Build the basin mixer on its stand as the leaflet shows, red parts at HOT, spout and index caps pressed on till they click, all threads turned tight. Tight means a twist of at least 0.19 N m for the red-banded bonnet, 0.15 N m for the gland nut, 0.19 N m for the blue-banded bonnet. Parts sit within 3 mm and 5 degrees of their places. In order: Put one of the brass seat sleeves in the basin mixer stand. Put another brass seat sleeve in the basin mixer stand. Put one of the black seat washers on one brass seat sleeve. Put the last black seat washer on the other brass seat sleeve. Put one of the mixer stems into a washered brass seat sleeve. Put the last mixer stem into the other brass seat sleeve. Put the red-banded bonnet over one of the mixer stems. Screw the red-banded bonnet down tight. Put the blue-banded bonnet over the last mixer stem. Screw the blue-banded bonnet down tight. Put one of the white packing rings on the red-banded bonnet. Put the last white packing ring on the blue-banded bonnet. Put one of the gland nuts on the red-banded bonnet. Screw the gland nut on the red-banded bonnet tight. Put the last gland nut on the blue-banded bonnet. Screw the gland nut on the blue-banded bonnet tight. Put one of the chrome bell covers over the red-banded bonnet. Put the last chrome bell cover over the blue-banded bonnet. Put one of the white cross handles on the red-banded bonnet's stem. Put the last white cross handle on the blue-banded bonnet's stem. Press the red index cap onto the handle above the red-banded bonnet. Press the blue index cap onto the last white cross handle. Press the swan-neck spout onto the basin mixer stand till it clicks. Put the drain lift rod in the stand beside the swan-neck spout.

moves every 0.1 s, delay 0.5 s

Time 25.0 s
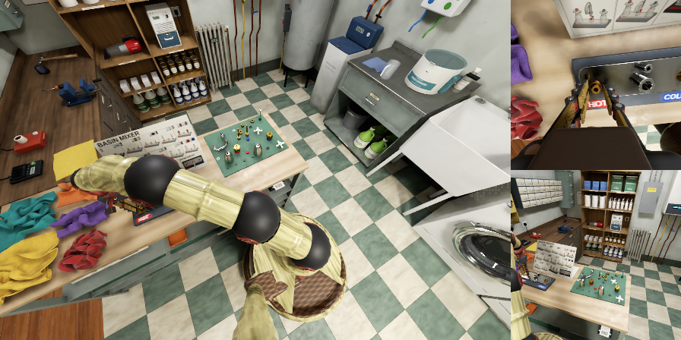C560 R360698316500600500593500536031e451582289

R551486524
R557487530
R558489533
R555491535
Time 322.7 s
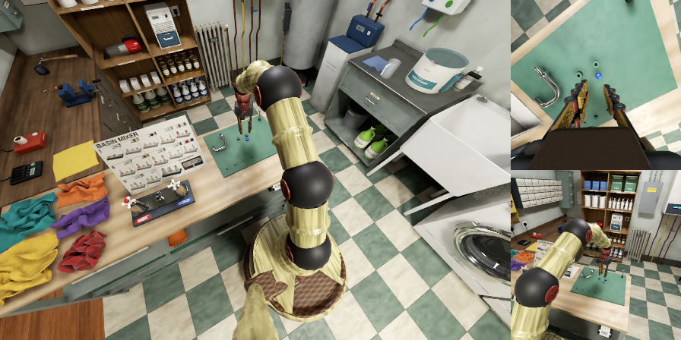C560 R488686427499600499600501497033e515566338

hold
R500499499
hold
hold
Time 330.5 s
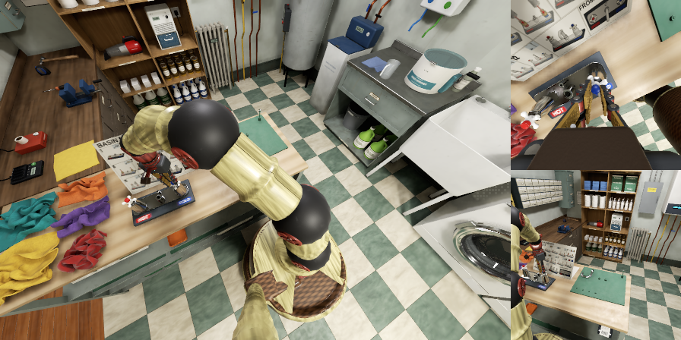C560 R404678338499600500600501498017e482553295

R502495498
hold
hold
R502496499500500500513
hold
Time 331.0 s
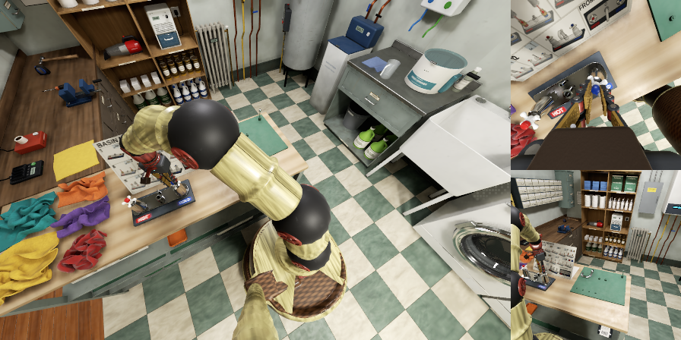C560 R404678338500600500600500498017e483553294

hold
hold
hold
hold
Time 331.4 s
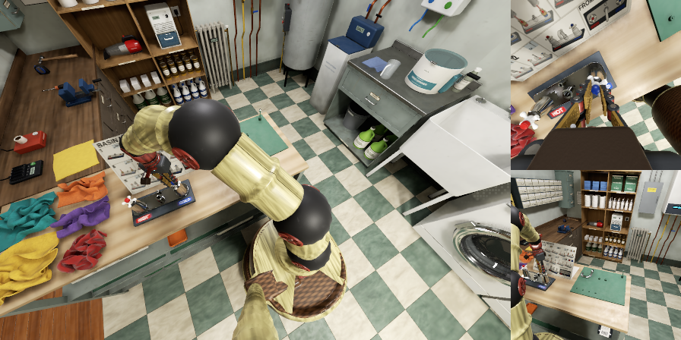C560 R405677337500600501600500498017e484552294

hold
hold
R501498500
hold
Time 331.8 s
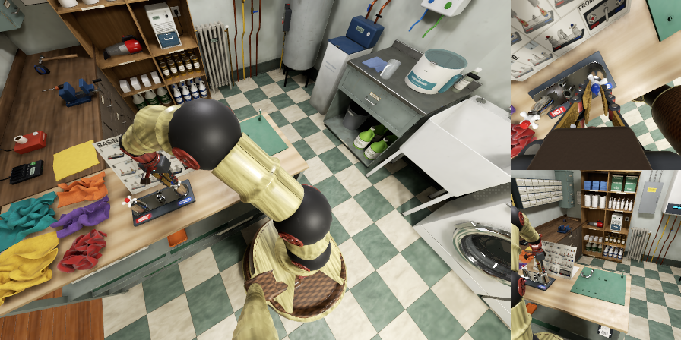C560 R405677337500600501600500498023e484552294

hold
hold
hold
hold
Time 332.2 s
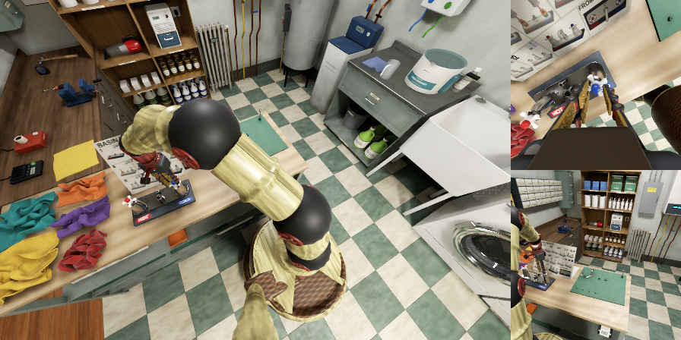C560 R405677337500600501600500498030e483552294

R502498499
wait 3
R502489500
R503480502500499500500
R507478509500492501500
R513483518499483500500
R521491532499472500500
R527500544500463500503
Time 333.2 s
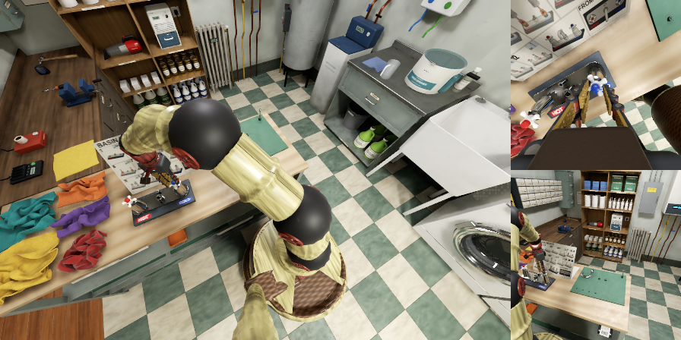C560 R405676337500600500600500498030e484552294

R531507549500459500500
R531510549500457500500
R531512549500456500500
R532513548501456500500
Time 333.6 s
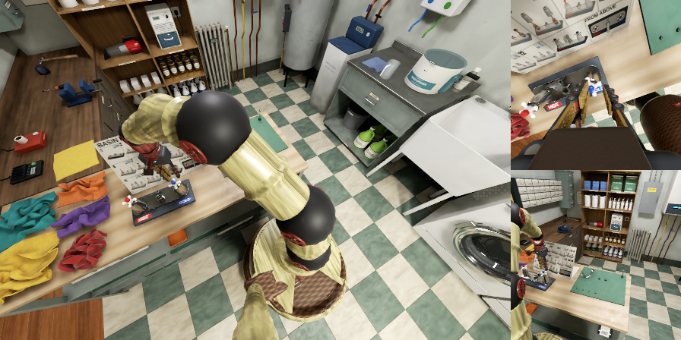C560 R409669344500600500599500516030e487549295

R532513548501457501500
R531513549501457501500
R532513549501456500500
R531513548501457500500
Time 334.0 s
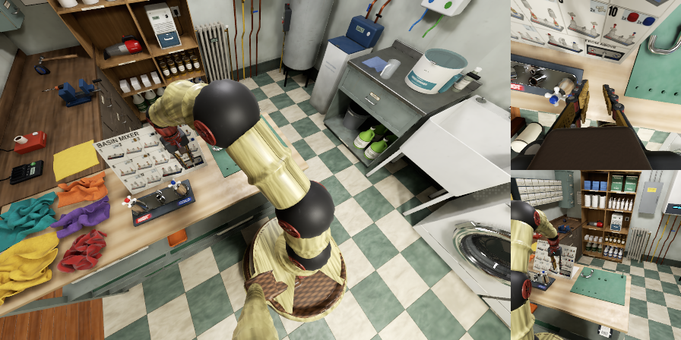C560 R421673364500600499571501571030e491551304

R529510546501460500500
R526506541501464500500
R520503529501473500500
R513500517501484500500
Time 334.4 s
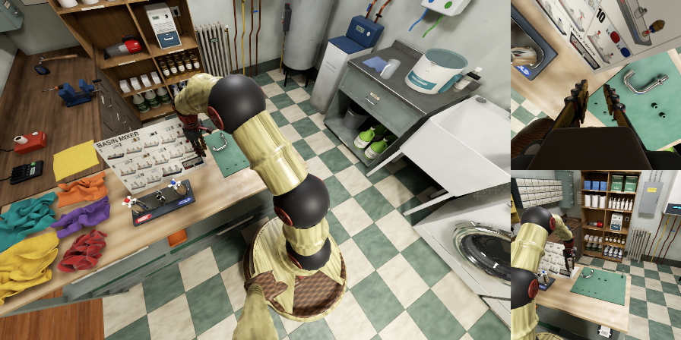C560 R435679386499600499513501599033e494556316

R506498507502493500500
hold
hold
R501498500500500500500
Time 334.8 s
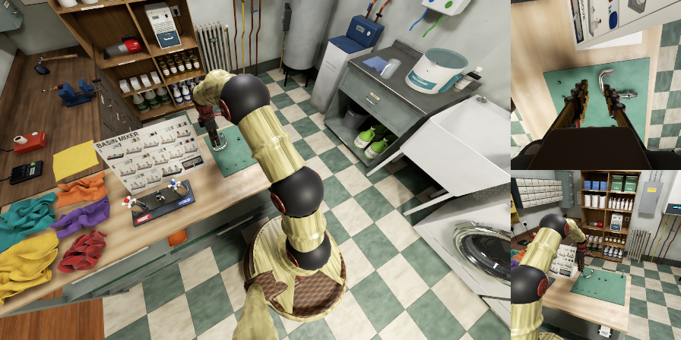C560 R446684404500600498457501590033e497563327

hold
hold
R501508499504501503500
R500519499507503505500
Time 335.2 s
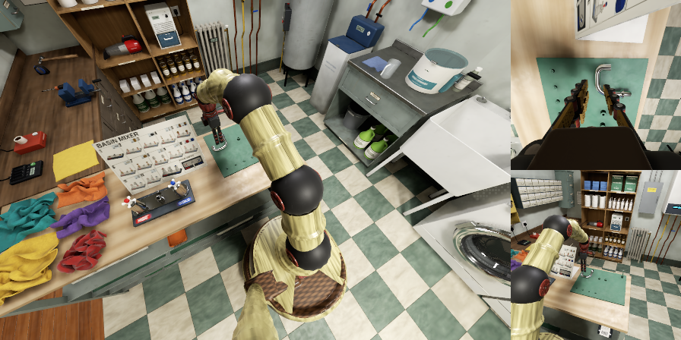C560 R449684408500600500448500586033e498564329

R501530498506503504500
R501537499504502502500
R501537499502501501500
R501530499
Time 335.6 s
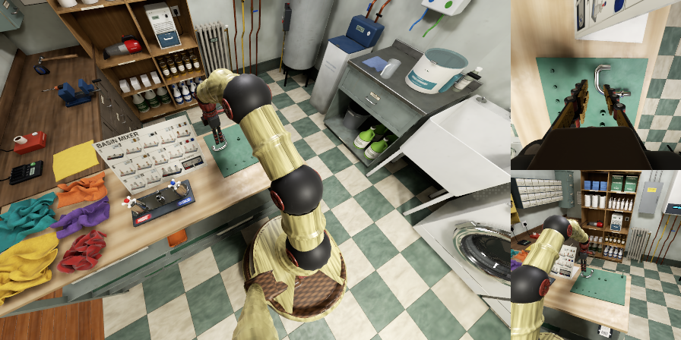C560 R448684408500600500448499586033e498565329

R502518499501500501500
R502510498
hold
R501500499
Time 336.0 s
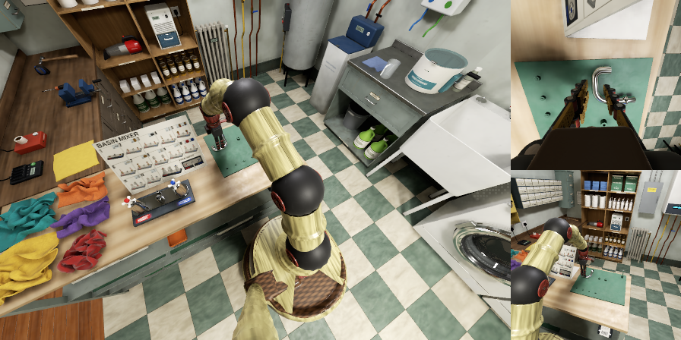C560 R448699408495600508451491587033e497567330

hold
R501499500500500500467
hold
R502498499
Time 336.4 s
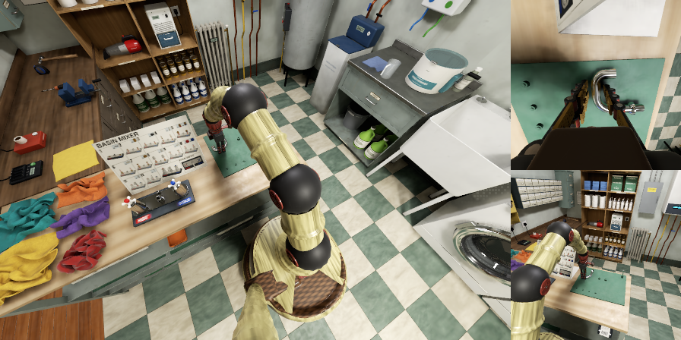C560 R448707408495599509452490587033e496572332

hold
hold
hold
hold
hold
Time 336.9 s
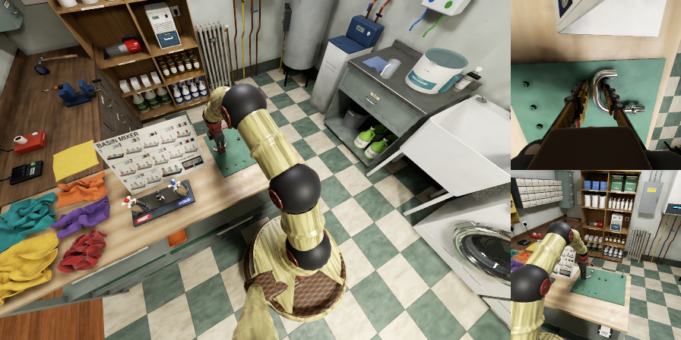C560 R448707408495599509452490587033e496572333

hold
hold
hold
hold
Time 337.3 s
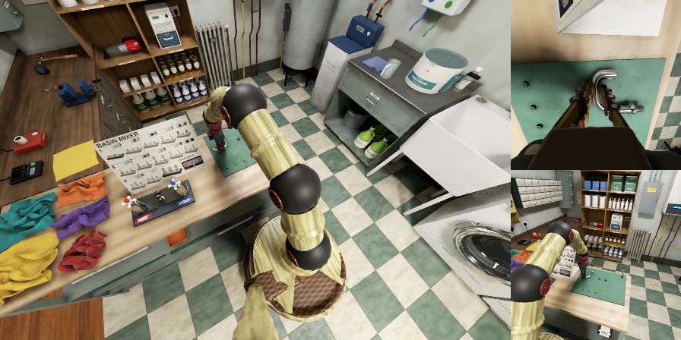C560 R448707408495599509452490587020e496572333

R503486498501499499500
R505472495502496495500
R510459489505487486500
R516454483508479477500
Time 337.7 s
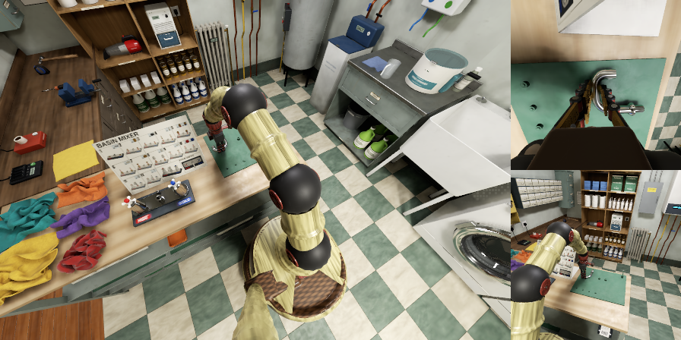C560 R448707408495599509452490587019e496572333

R520453479508476471500
R523455476506475468500
R525458475503476467500
R527459473500478467500
